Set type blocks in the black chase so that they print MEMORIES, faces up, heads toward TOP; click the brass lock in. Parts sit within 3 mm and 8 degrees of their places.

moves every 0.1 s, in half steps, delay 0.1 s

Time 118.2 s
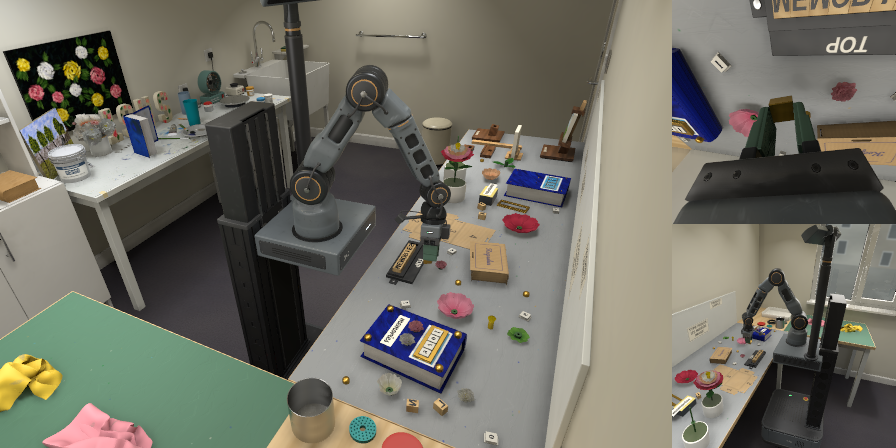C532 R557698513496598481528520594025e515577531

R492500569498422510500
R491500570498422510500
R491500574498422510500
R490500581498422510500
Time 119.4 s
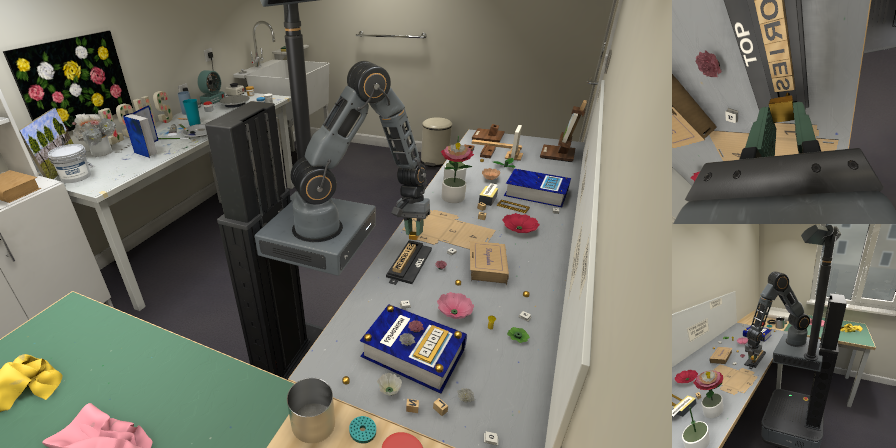C532 R552706555504597478412514546025e517579555

hold
hold
R500498500
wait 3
R502510499
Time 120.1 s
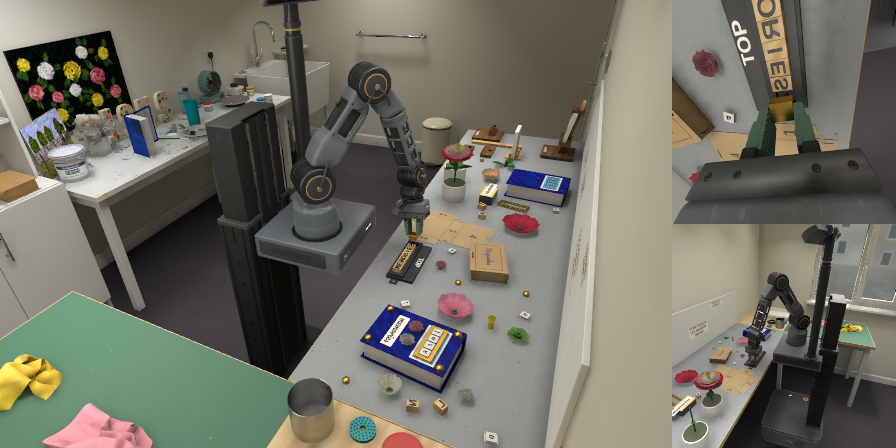C532 R552706556504597478412514546025e517580556

R502522499
R501526497
R498520496
R498514496
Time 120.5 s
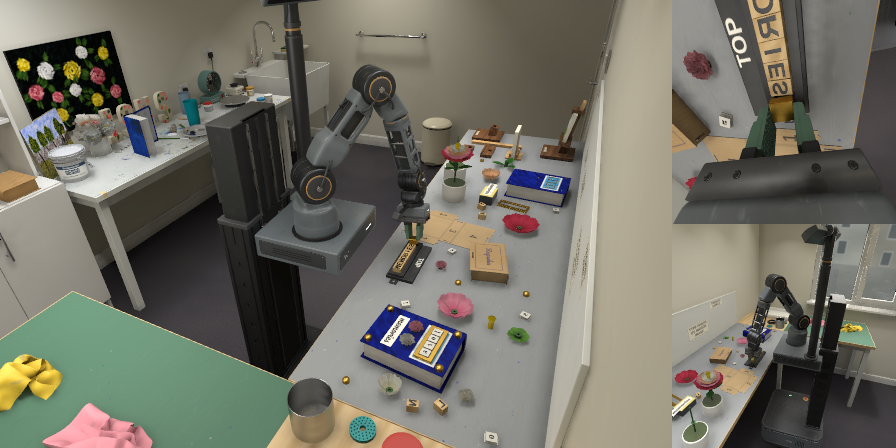C532 R553711555504597478412514546025e521582557

R499510498
R498506501
R496504502501500502500
R497504499505500513500
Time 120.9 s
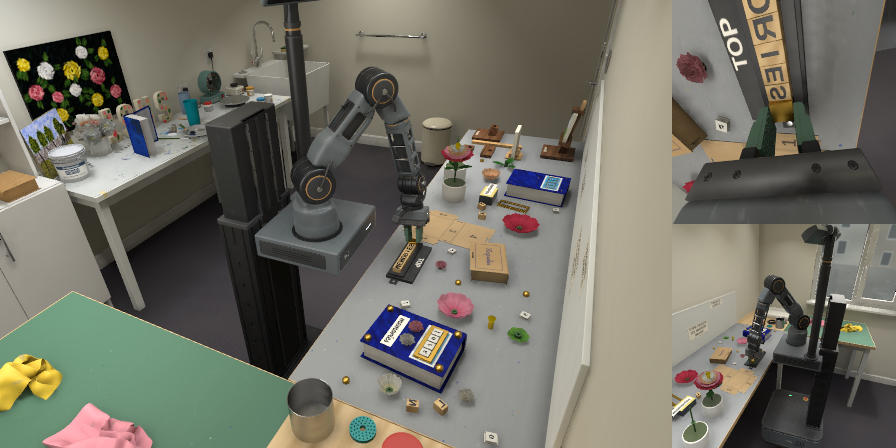C532 R552713555504597478412514546025e522584557

R501506497509500522500
R502508499509500518500
R501506502506500508500
R500506500
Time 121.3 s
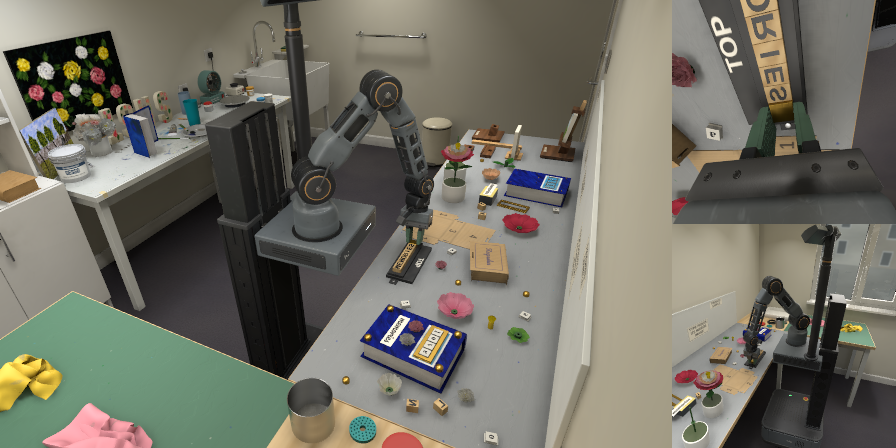C532 R553714555492598484412501547025e525586555

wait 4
R500500500
R500502500
R499508498
R499512498
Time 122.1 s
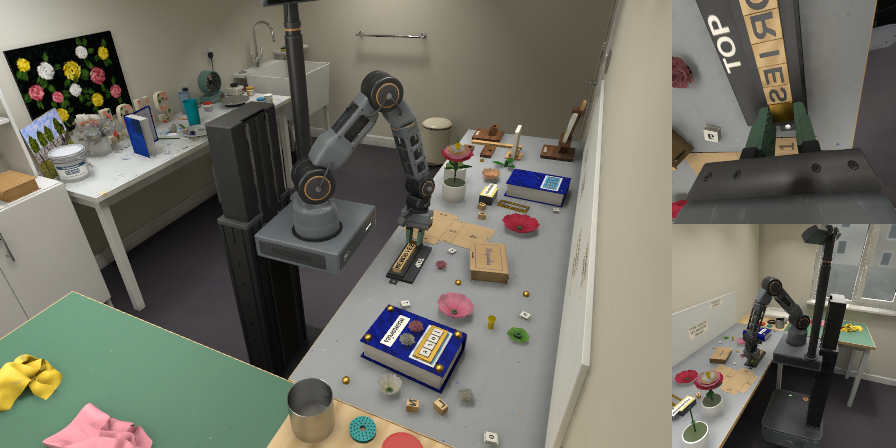C532 R553714555492598484412500547025e526586555

R499518498
R499520498
R499522498
hold
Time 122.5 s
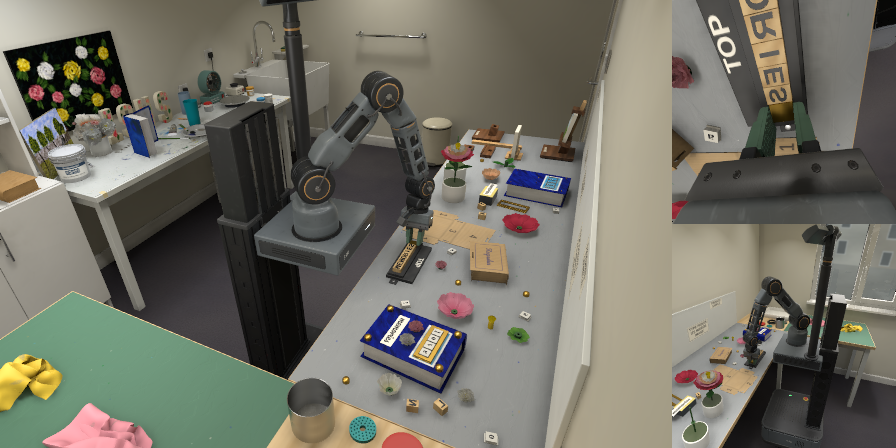C532 R553715555492598483412500547025e526587555

hold
R499514498
R500506500
R500502500
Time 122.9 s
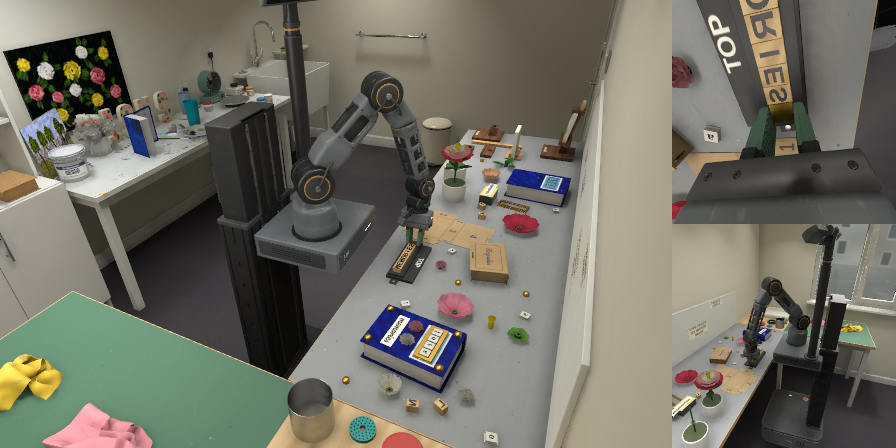C532 R553715555492598484412500547025e526587555

R500500500
hold
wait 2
R500500500500500500511
hold
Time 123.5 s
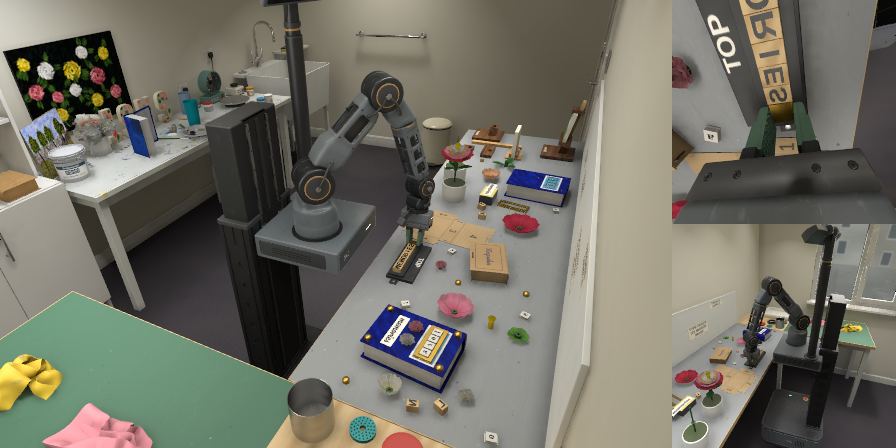C532 R553715555492598484412500547025e526586555

hold
hold
hold
hold
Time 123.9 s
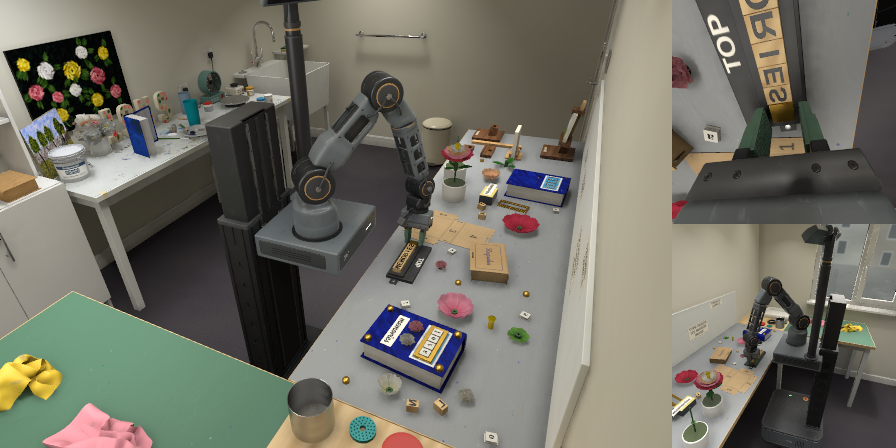C532 R553715555492598484412500547036e526586555

R496496493
R489488479
R485484470
R485486471
R490490480
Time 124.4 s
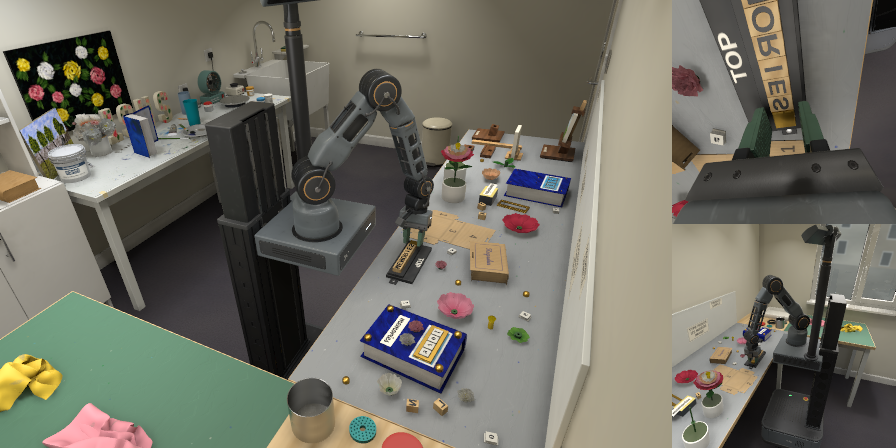C532 R551712551492598484412500547036e524584553

hold
hold
R500500500
hold
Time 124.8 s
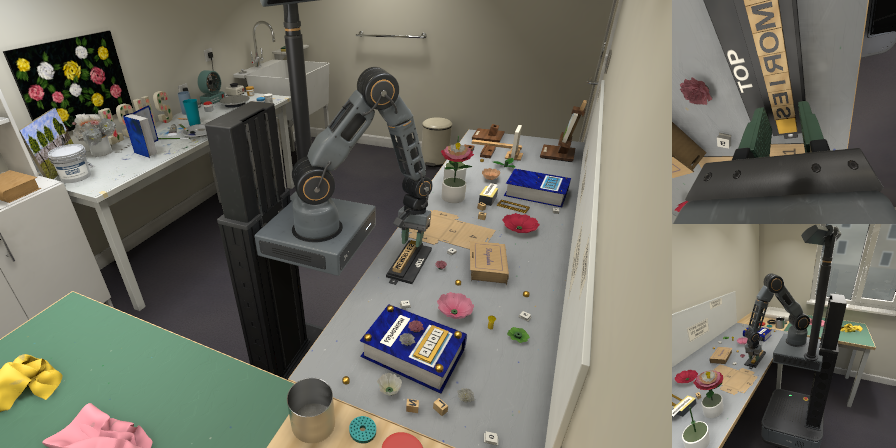C532 R549711549492598484412500547036e523583551

R500500500500500500464
hold
hold
hold
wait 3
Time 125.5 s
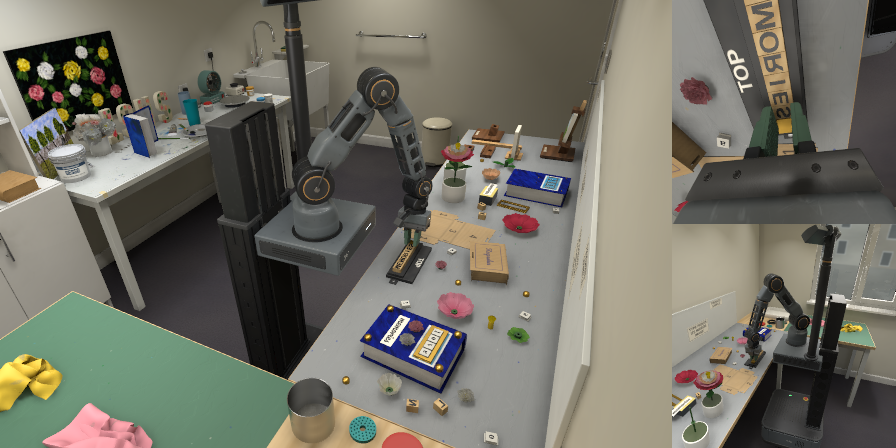C532 R549711549492598484412500547015e523583551

hold
hold
hold
R499504498
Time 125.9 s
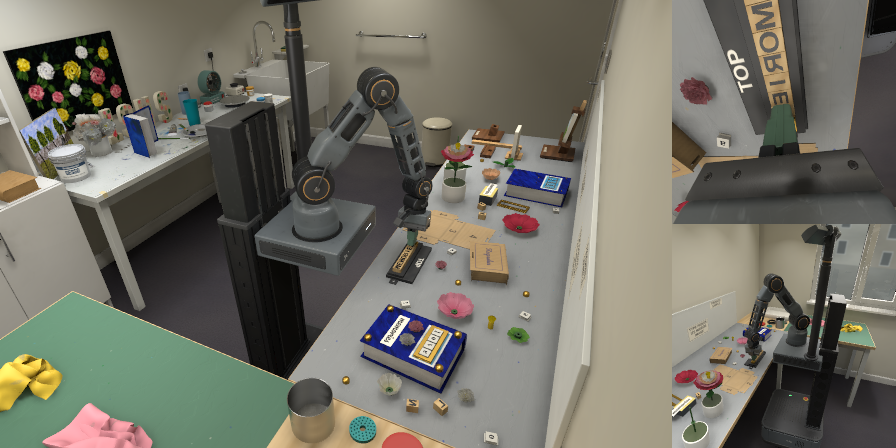C532 R549711549492598484412500547000e523583551

R499508498
R502512499
R502512499
R500514500
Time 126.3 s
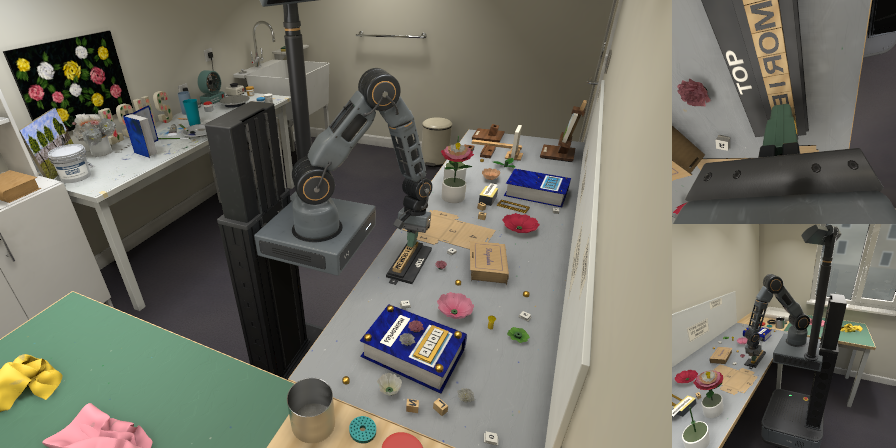C532 R549712549492598484412500547000e524584551

R500518500
R500522500
R500524500
hold
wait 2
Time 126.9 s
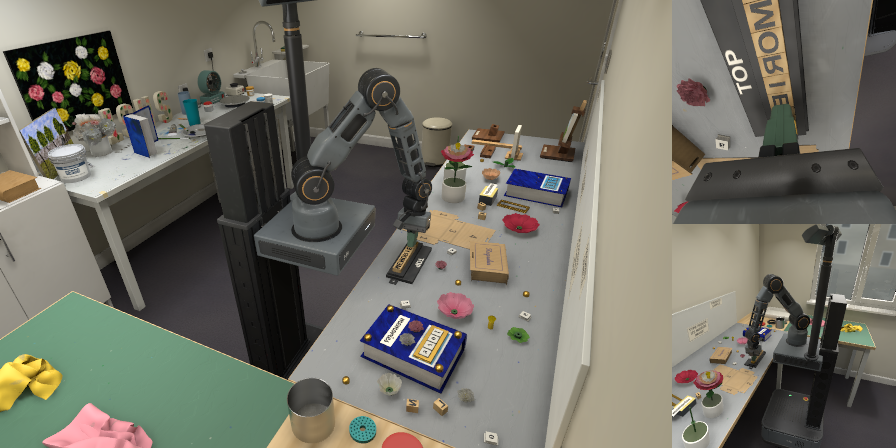C532 R549712549492599485412500547000e524584551

hold
R500528500
R500532500
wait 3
R500522500
R500510500
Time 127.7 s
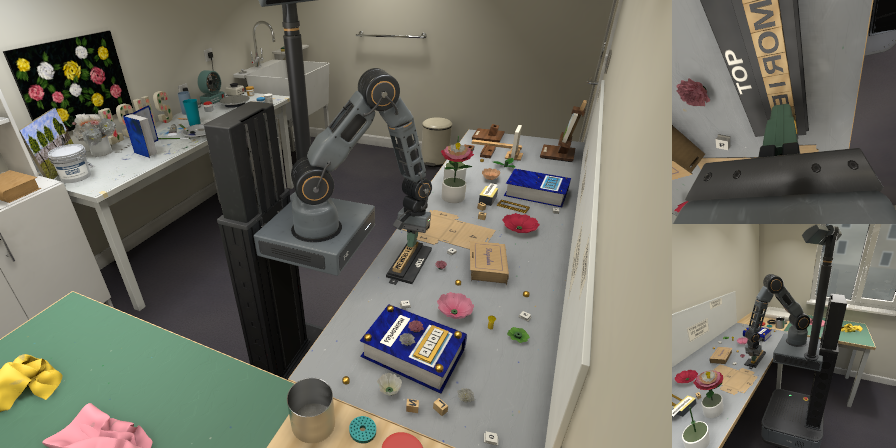C532 R549712549493599485412500547000e524584551

R500500500
R500492500
R500492500
hold
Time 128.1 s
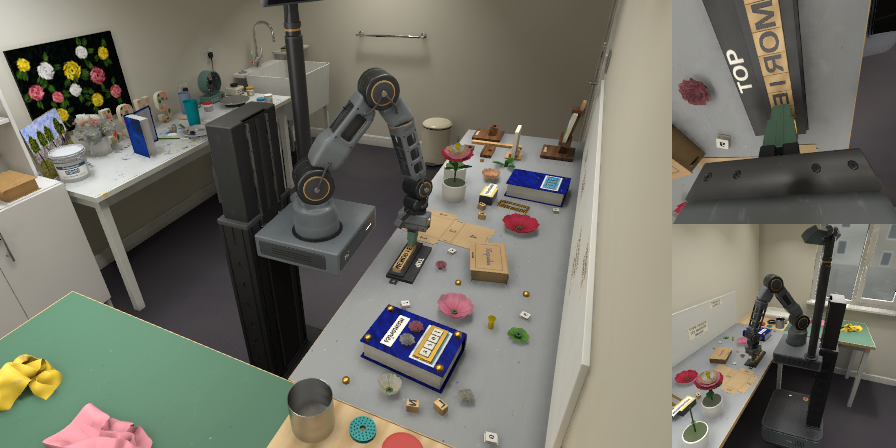C532 R549711549492598485412500547000e523583551

hold
R500500500
hold
R500498500495500503500
R500496500488500506500
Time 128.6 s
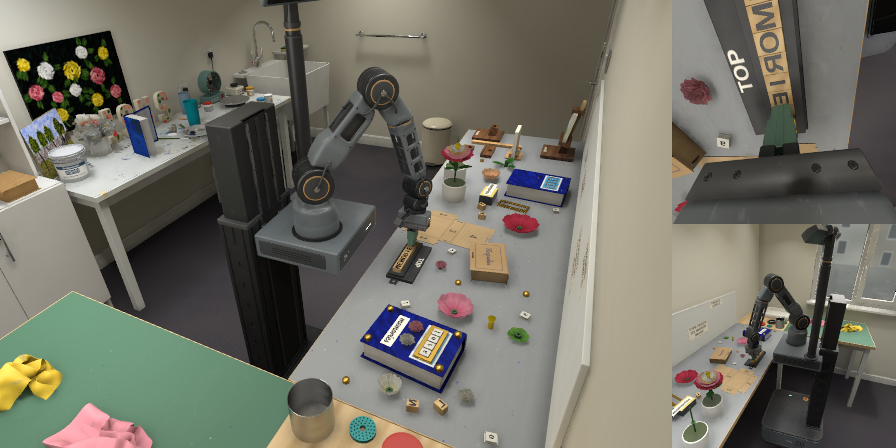C532 R549711549492598484412500547000e523583551

R501496502477500512500
R503494501470502515500
R503494501468502516500
R501494502468500516500
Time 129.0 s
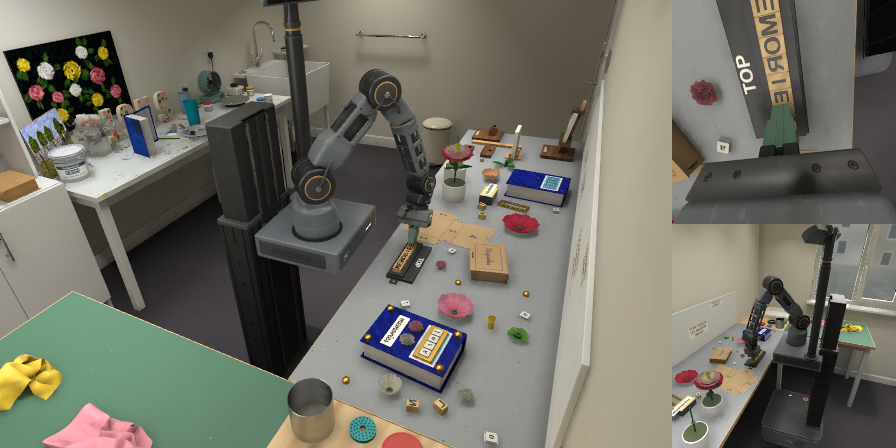C532 R550710549482593467412500548000e525585555

R501498502468500516500
R502500504468500516500
R501500502471500515500
R501500502479500511500
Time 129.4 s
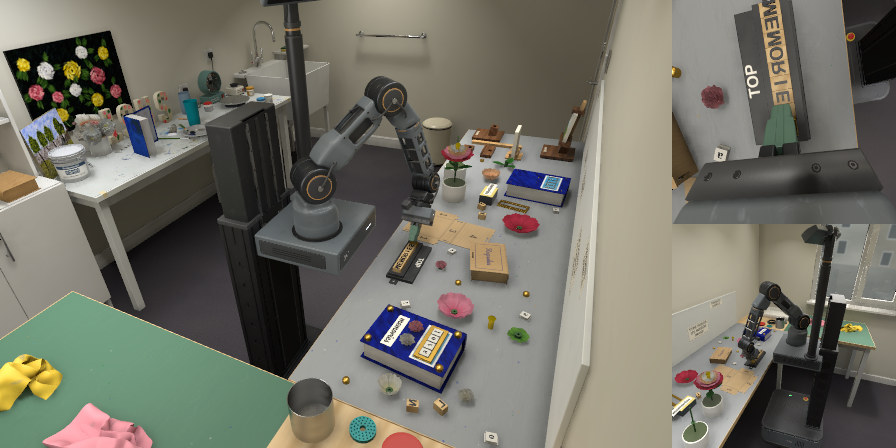C532 R550709550471580447412500547000e529592562

R500506500489500505500
R500510500
R499512498
R499514498
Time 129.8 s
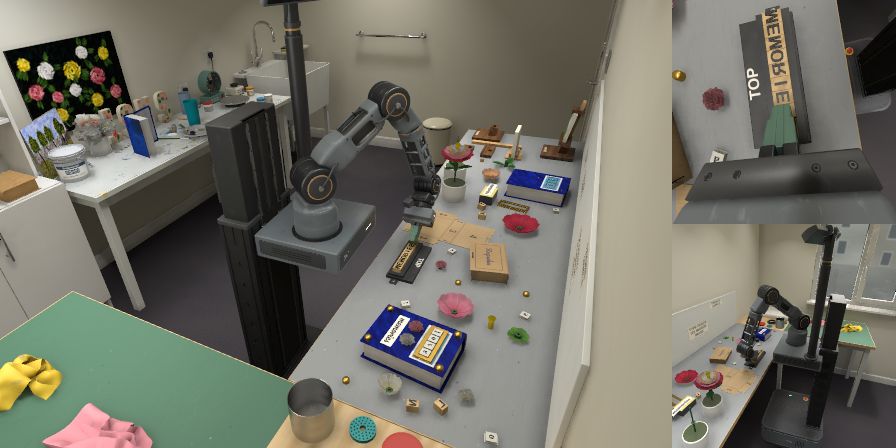C532 R550710550468574441412500548000e532596565

R499518498
R499520498
R499524498
R499526498
hold
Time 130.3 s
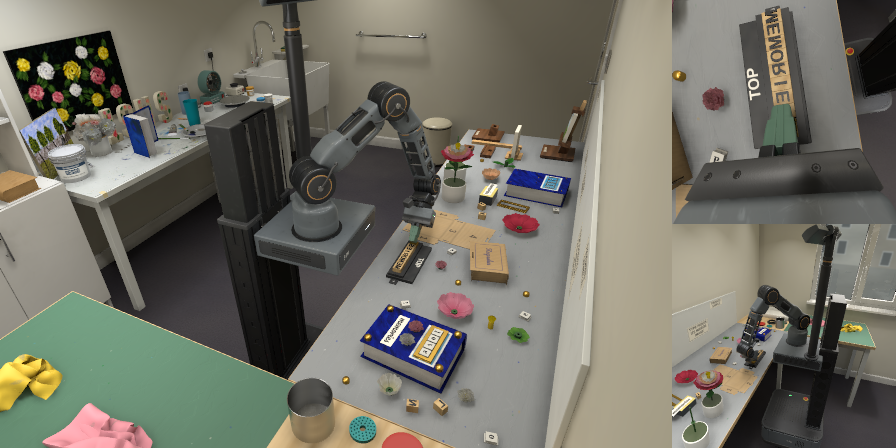C532 R550710550468574441412500548000e532597566

R499524498502500499500
hold
hold
R499514498503500501540
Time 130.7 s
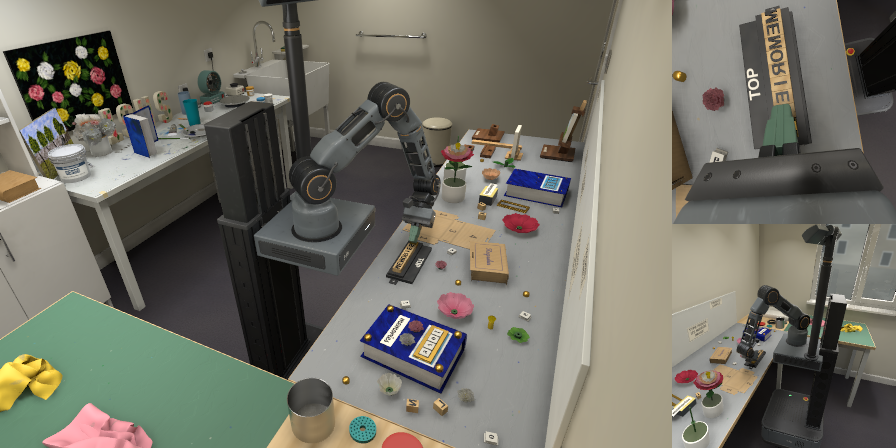C532 R550710550468574440412501548000e532597566

R499498498503500501540
R499466498502500499540
R500428500502500499540
R505406513502500499540
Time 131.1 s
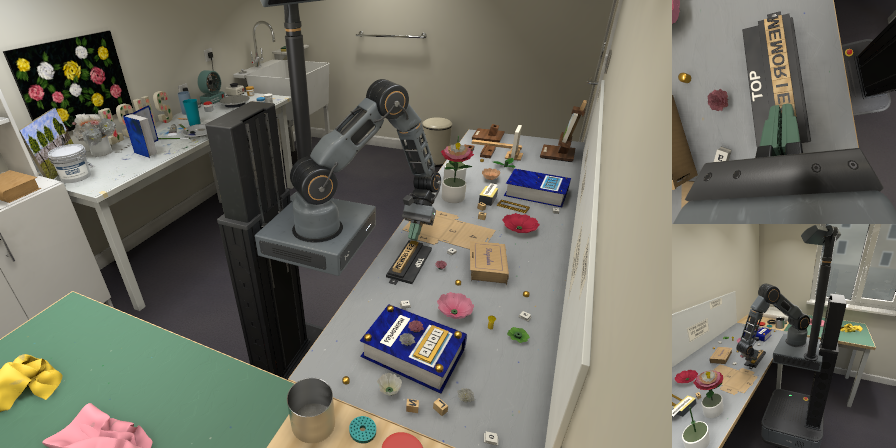C532 R550705550468574441412500547006e531595565

R512402528500500500539
R520410539
R520424544
R517450534
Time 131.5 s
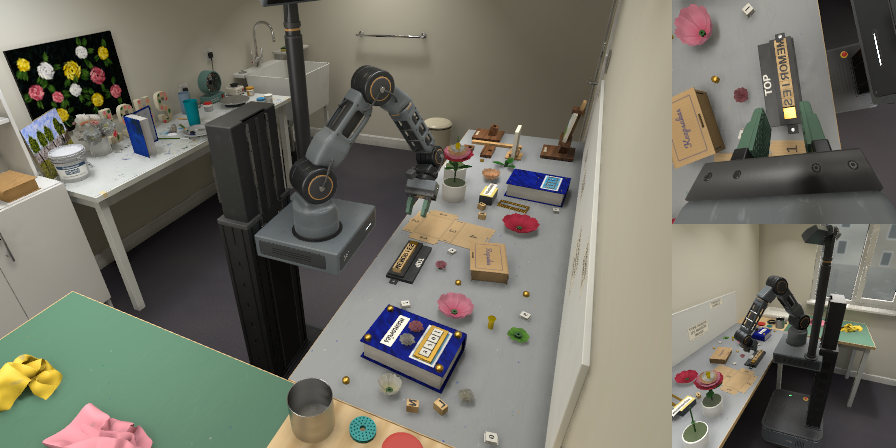C532 R553686556469574441412501547042e520584562

R510474520
R505490509
hold
hold
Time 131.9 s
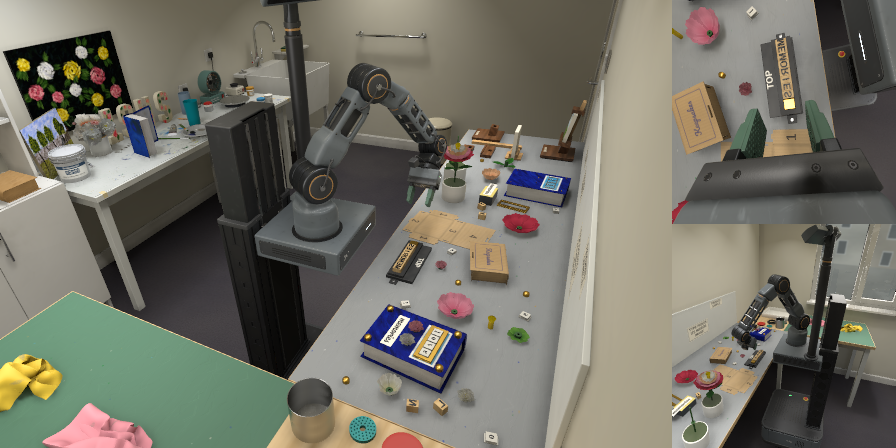C532 R555680560469574441412501547050e518582563

hold
hold
hold
hold
